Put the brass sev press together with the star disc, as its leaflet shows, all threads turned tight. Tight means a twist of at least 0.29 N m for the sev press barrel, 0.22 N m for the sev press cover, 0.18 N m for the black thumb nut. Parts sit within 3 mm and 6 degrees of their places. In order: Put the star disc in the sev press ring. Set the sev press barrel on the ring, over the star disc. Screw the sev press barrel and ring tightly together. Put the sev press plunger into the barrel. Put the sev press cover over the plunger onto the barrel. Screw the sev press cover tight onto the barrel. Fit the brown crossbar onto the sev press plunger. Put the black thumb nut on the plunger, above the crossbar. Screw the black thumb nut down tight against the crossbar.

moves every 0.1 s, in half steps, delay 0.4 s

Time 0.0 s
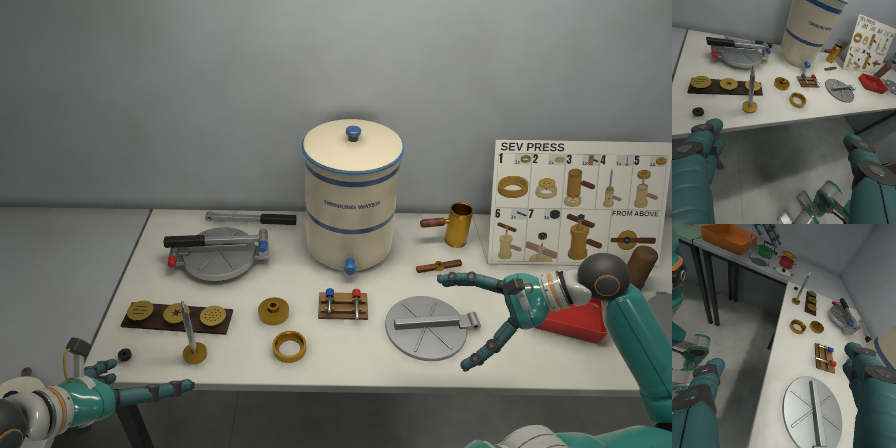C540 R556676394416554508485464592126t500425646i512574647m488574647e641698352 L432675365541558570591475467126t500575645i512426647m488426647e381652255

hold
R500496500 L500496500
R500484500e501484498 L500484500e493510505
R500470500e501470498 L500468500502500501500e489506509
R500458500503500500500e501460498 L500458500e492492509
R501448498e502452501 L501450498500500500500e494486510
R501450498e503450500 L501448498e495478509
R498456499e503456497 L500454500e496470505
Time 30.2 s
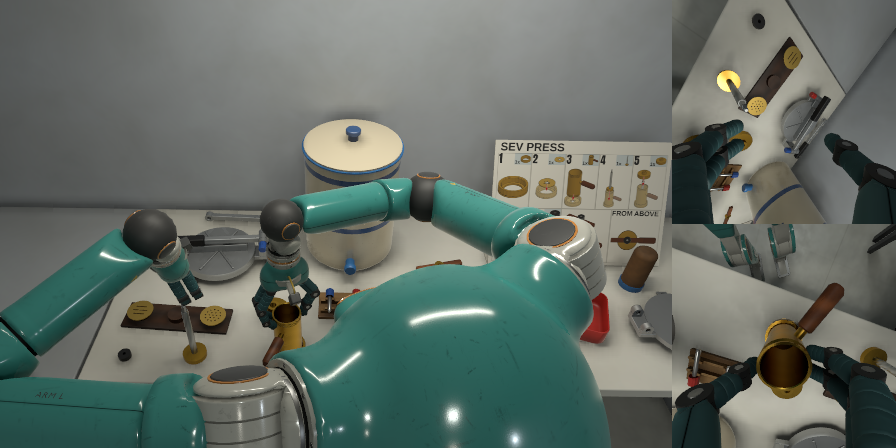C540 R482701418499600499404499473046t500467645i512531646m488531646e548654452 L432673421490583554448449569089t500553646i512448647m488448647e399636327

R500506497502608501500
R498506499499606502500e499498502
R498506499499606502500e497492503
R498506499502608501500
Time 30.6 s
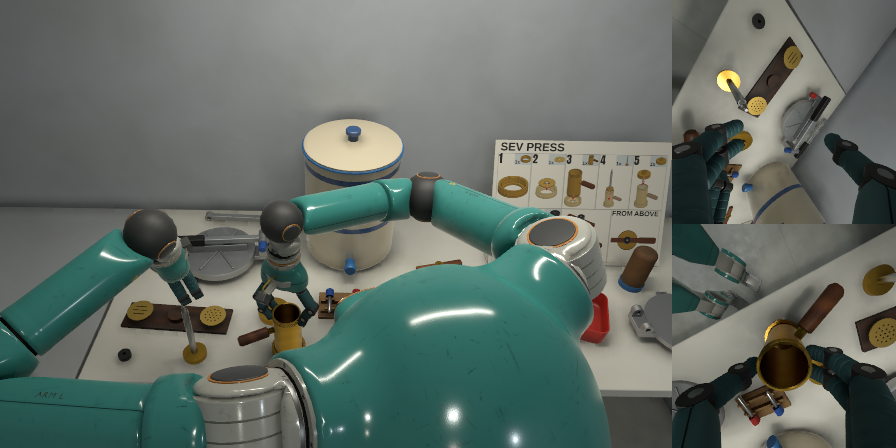C540 R482701417499600500413499550046t500467645i512531646m488531646e548653451 L432673421490583554449449569089t500553646i512448647m488448647e399636327

R498506499502608501500e497502497
R497506500500608503500e497494500
R497506500500606503500
R498506499500600500500
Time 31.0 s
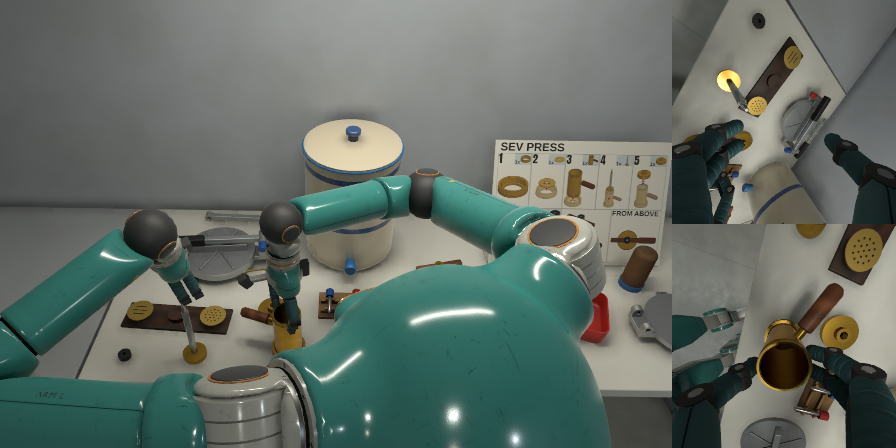C540 R481701417499600501475499597046t500467645i512531646m488531646e547652452 L432673421490583554449449569089t500553646i512448647m488448647e399636327

R500506500500562500500
R500506500500522500500
hold
R500506500501502498500
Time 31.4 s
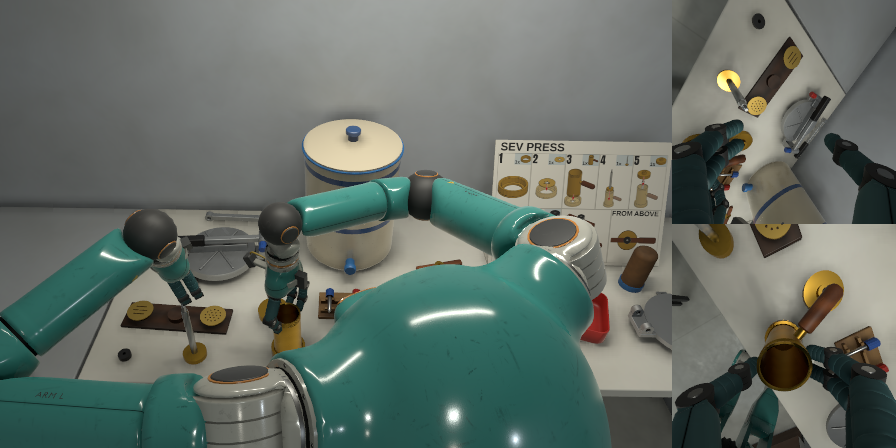C540 R481701417499600501552499586046t500467645i512531646m488531646e547652451 L432673421490583554449449569089t500553646i512448647m488448647e399636327

hold
hold
R500506500500496500500t500525493i500479495m500479495e500494503
R500506500500492500500t500509499i500493499m500493499
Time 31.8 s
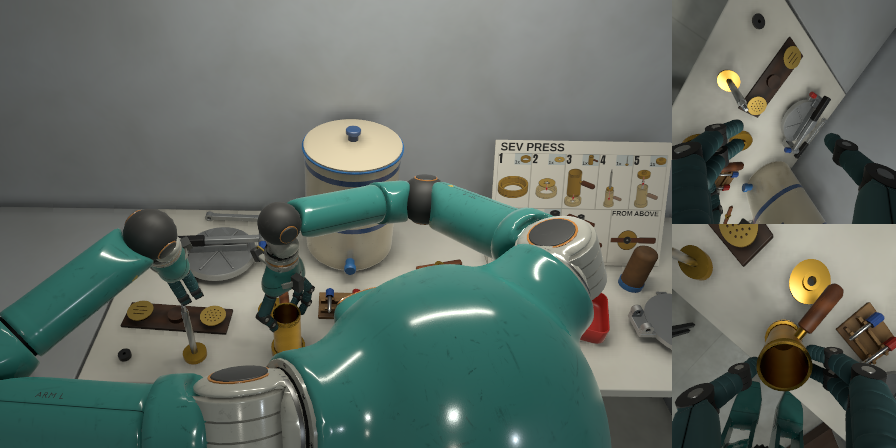C540 R481701417500600501566499575046t500467645i512531646m488531646e546654451 L432673421490583554449449569089t500553646i512448647m488448647e399636327

R500504500500488500500t500499500i500501500m500501500
R500502500501482498500t500498500i500502500m500502500
R500502500501466498500t500497500i500503500m500503500
R500500500498448499500t500496500i500503500m500504500
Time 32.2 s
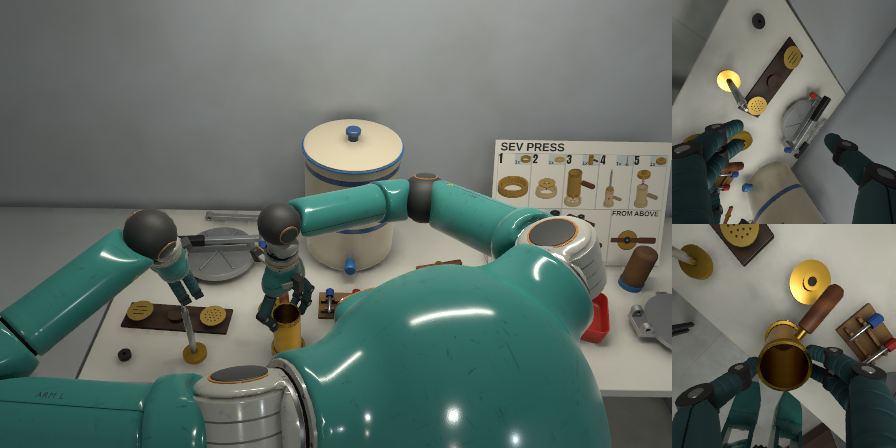C540 R481701417500600501565499576047t500467645i512531646m488531646e546654451 L432673421490583554449449569089t500553646i512448647m488448647e399636327

R500498500498422499500t500494500i500507500m500507500
R500500500501402498500t500496500i500505500m500505500
R503500500501392498500
R502500501498390499500
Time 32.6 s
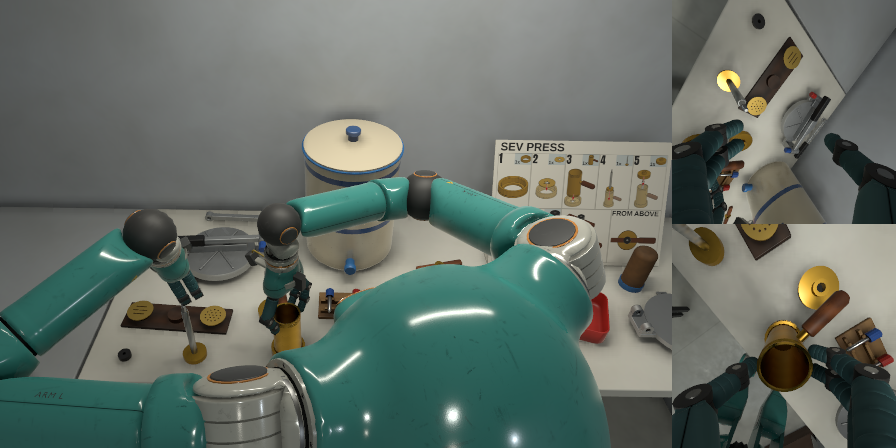C540 R481701417500600501548499588053t500464645i512534647m488534646e546652451 L432673421490583554448449569089t500553646i512448647m488448647e399636327

R500502500498390499500i500501500
R500500500498390499500e502478507
R502500501501390498500
R502500501501390498500
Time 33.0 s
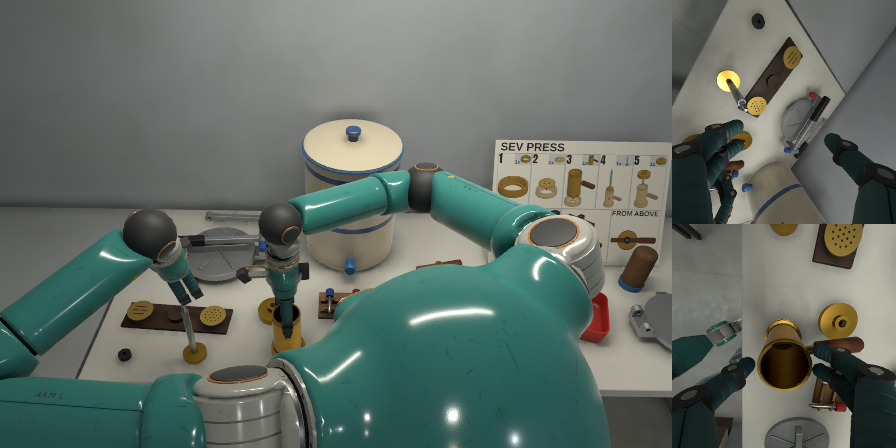C540 R481701417499600501476499597062t500460645i512539647m488539646e547649452 L432673421490583554449449569089t500553646i512448647m488448647e399636327

R500500500498390499500
R499500502498390499500
R502500501500390497500
R500500500501390498500
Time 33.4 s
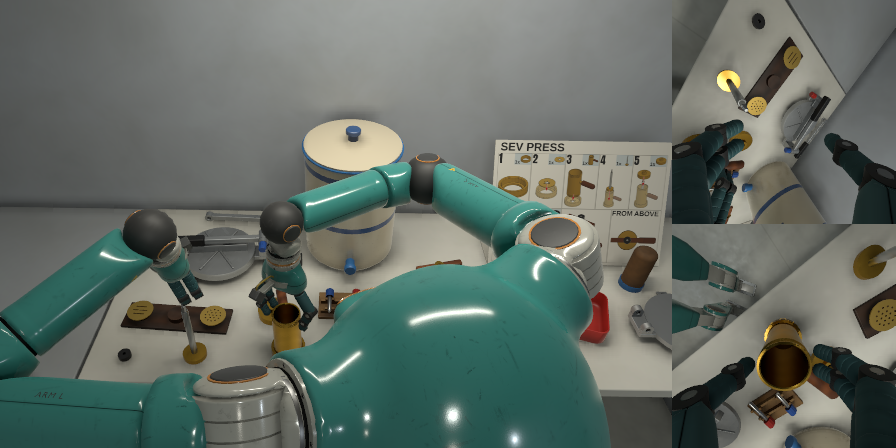C540 R482701417499600500412499547063t500460645i512540647m488539646e547645454 L432673421490583554448449569089t500553646i512448647m488448647e399636327

R499500502500388500500
R499500502498390499500
R499500502500390497500e496482499
R500500500501390498500
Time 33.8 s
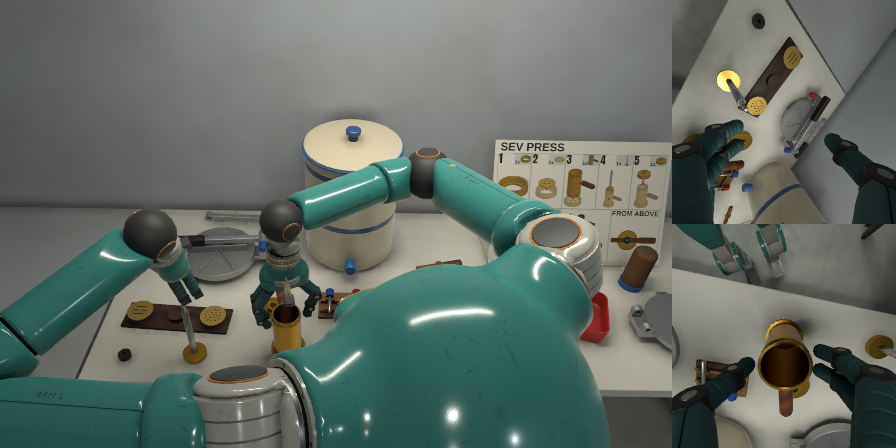C540 R482701417500600499406499467063t500460645i512540647m488539646e547642454 L432673421490583554449449569089t500553646i512448647m488448647e399636327

R500500500501390498500
R500502500500390497500
R497500500498390499500
R498500499498390499500
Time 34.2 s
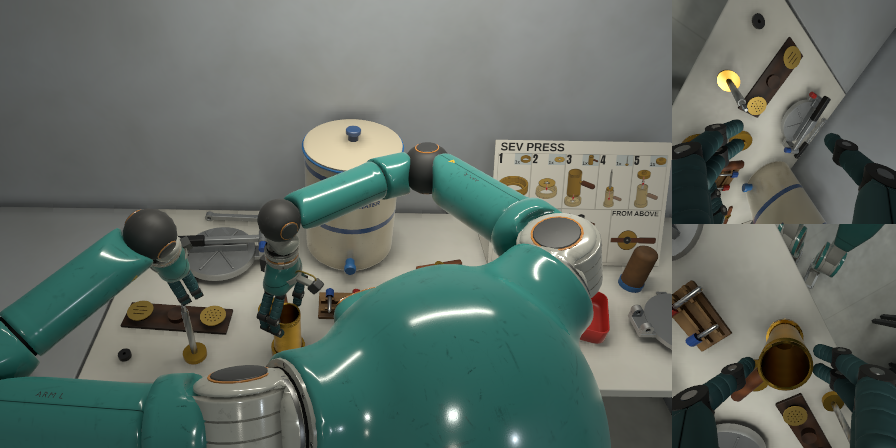C540 R481701418500600499462499408063t500460645i512540647m488539646e546639454 L432673421490583554449449569089t500553646i512448647m488448647e399636327

R500500500501390498500
R498500499501390498500
R498500499500388500500e496486499
R500500500498390499500
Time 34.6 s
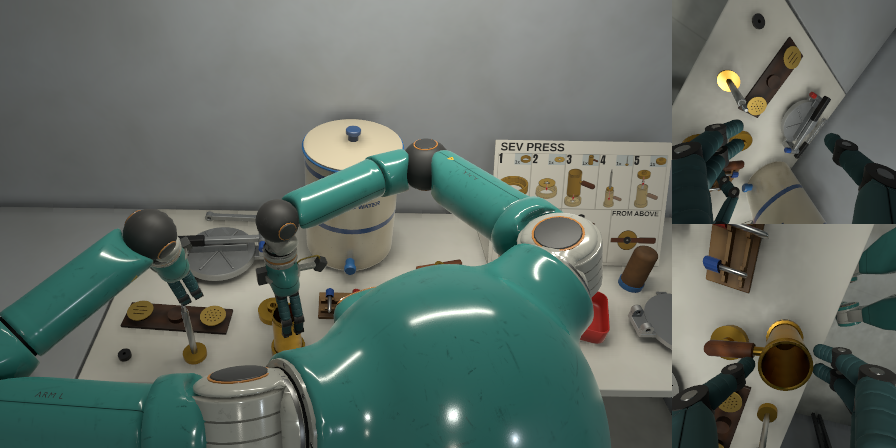C540 R481701418501600499543498410063t500460645i512540647m488539646e545637454 L432673421490583554448449569089t500553646i512448647m488448647e399636327

R500500500500390497500
R500500500501398498500
R500500500500436500500
hold
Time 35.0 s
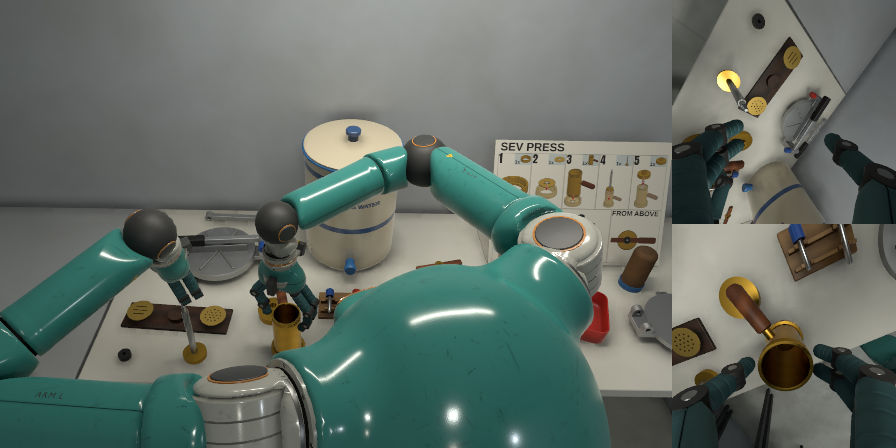C540 R481701418501600500596499471063t500460645i512540647m488539646e545635454 L432673421490583554449449569089t500553646i512448647m488448647e399636327

hold
R500500500500500500500
hold
Rt500504500i500496500m500496500
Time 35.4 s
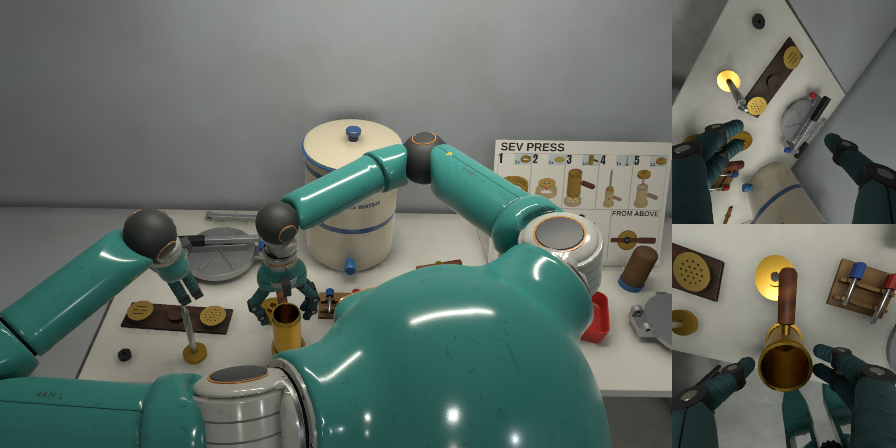C540 R481701418501600501595499530063t500460645i512540647m488539646e544633454 L432673421490583554448449569089t500553646i512448647m488448647e399636327

R501500498496500499500t500505500i500495500m500495500
R504500498492500501500i500495500m500495500
Rt500505500i500495500m500495500
Rt500504500i500495500m500495500
Rt500499500i500495500m500495500
Ri500495500m500495500
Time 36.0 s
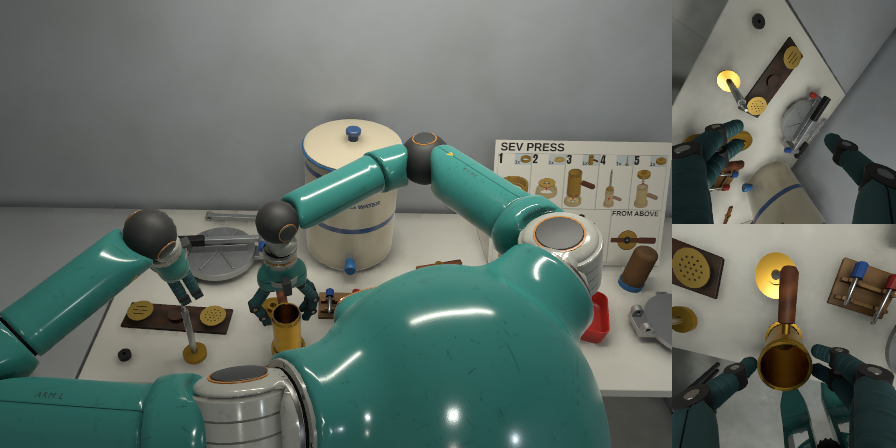C540 R481701417501600499595499531056t500463645i512536647m488536646e545634454 L432673421490583554448449569089t500553646i512448647m488448647e399636327

Rt500507499i500496499
Rt500521495i500487497m500487497
Rt500533490i500478494m500479494
R500500500500504500500t500534487i500476492m500475492
R500502500500516500500t500534487i500474492m500474492
